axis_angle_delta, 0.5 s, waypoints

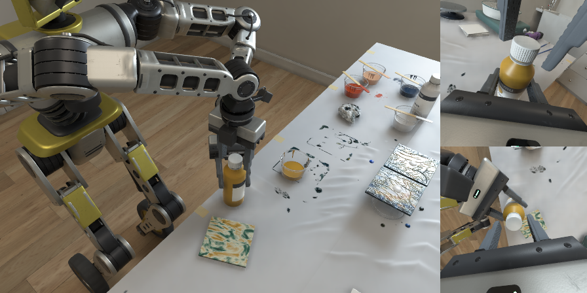R 451 110 902, 0 0 -100, 99 12 0, 55. L 455 107 826, 66 -67 -34, -71 -70 0, 53. Camera 772 -324 1460, -46 55 -69, 77 64 0

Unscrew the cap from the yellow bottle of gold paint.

right position: 0.1 0.0 -0.2; rotation: -0.22 -0.40 0.89 0.1; gripper: 1.5
left position: 0.0 0.0 0.0; rotation: 0.21 0.12 0.97 0.4; gripper: 4.3
